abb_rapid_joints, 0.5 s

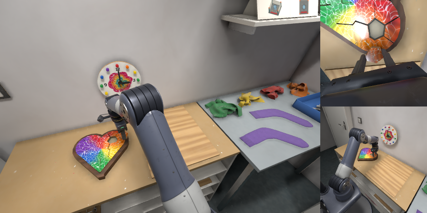R joints -15 52 64 0 65 -84, 598 145 77, -1 -1 -100, 99 17 -1, 48. Torso joints 472. Base. Camera 22 125 709, 73 -26 -63, -34 -94 0
MoveAbsJ [-15.2,52.2,63.6,-0.4,64.7,-84.3], vmax, fine, tool0;
g_MoveTo 48.3;
Set_torso [472.3];
Set_base [0.0,0.0,0.0];

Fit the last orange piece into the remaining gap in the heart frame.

MoveAbsJ [-19.9,56.1,57.0,-0.2,67.2,-115.5], vmax, fine, tool0;
g_MoveTo 38.5;
Set_base [0.0,-0.1,0.0];
